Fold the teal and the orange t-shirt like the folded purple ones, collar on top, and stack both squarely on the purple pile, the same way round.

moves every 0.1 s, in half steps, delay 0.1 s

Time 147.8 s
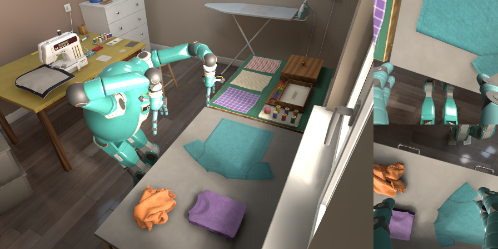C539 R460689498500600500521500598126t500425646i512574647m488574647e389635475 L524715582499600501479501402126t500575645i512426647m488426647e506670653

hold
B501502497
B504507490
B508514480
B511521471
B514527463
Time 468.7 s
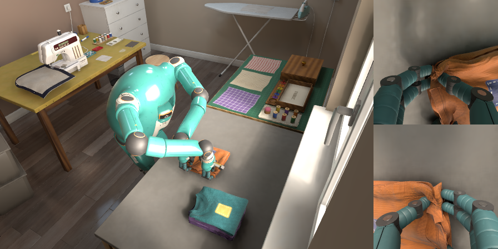C539 R519759478514596524450528418011t500486644i512514645m488515645e444677446 L492760493514596524564473572004t500511643i512489645m488490645e508691549

R502502500504500496500t500518492i500486495m500487495 L500504500504500496500t500487495i500511496m500511496
R500502500506500498500i500488495m500489496 L498504500504500496500t500486493i500512495m500512495
R500504500506500498500t500514493m500489496 L498504500506500498500t500485493i500512495m500512495
R500504500504500496500t500515493i500487495 L500504500506500498500m500512495
R500504500504500496500 L500504500504500498500
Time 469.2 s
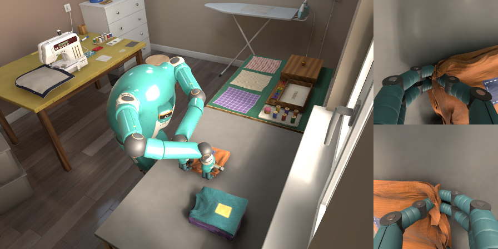C539 R519759478517595528451533419003t500491642i512511644m488512644e442678445 L492761493516594528563468570000t500509643i512491644m488492644e504692547

L498504502502500498500i500512495
R500502500m500488496 Lm500513495
hold
L500504500t500485493
Rt500516492m500488495 Lt500484492
Ri500486495 Li500512495
hold
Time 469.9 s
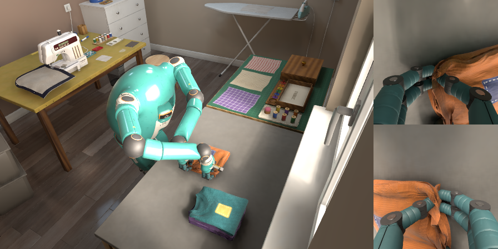C539 R519759478518594529451534420003t500491643i512511645m488511645e441678445 L492761493518594529563466570000t500509643i512492645m488493645e503692547

hold
Ri500486494m500487495
Lm500513494
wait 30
R500492502 L500494502
R502480504 L502482504
R504466506 L504466506
R506456508 L506454508
R508450512t500517491 L508450512
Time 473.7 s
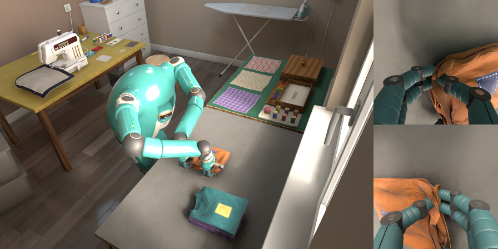C539 R520754479518594529451534420003t500490643i512511645m488511645e441676445 L492755494517594529563467570000t500509643i512492645m488493645e505690547

R510452516 L510452516e526456510
R512454518500502502500 L512454520e528448514
R512456520 L512454522500502502500e528448514
R514456522498504502500 L512456524500504502500e528448518
R512456522 L514456524498504502500e528442522
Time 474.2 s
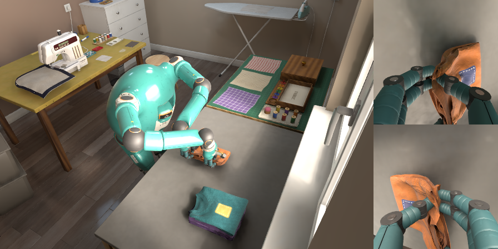C539 R523740485517594528449533420003t500491643i512511645m488511645e443670447 L496741500517594528564467569000t500509643i512492645m488493645e514675552

R514456522498504500500 L516458526498504502500e526442524
R514460522498504502500 L516460528498504502500
R514460524498506502500 L516460528498504502500
R514464524498506502500e508490506 L518462528498506502500e528460530
R516462524496506502500e520474516 L518462530498506502500e524450534
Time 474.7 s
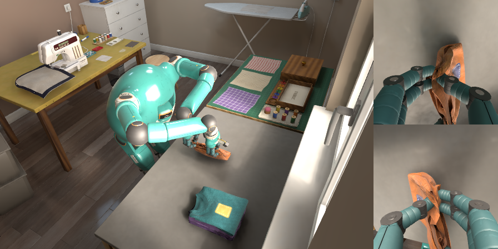C539 R526730490517595526446531422003t500491643i512511645m488511645e446666449 L499731506517595526567470568000t500509643i512492645m488493645e520664558

R516464524496508504500 L518464530498506502500e525456538
R518462524496508502500 L520462532496506502500
R516468524496508502500 L520468530496508504500
R512472520496506502500 L518474524
R510482514498504502500 L512482518500504502500
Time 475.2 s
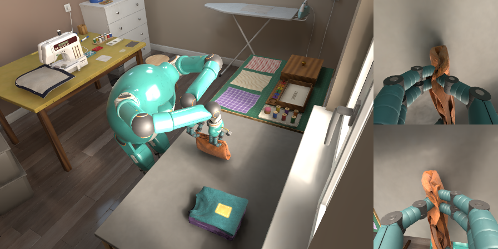C539 R530720497517596521440527425003t500491643i512511645m488511645e452659454 L505722514516596521572474564000t500509643i512492645m488493645e528654567

R506490506 L506490510
hold
hold
hold
hold
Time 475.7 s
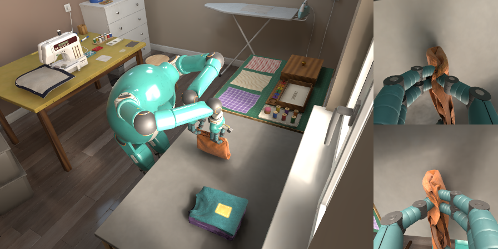C539 R531719498516597520439526425003t500491643i512511645m488511645e454658455 L506720516516597521573474563000t500509643i512492645m488493645e530652570

hold
hold
L500500500498500500500
hold
hold
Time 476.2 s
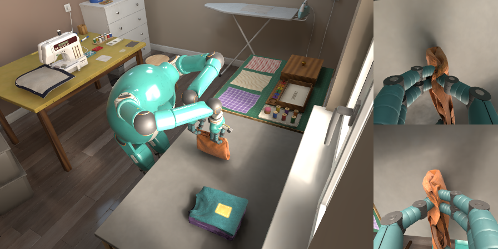C539 R531719498516597521439526425003t500491643i512511645m488511645e454658455 L506720516516597520573475564000t500509643i512492645m488493645e530652570

hold
hold
hold
hold
hold
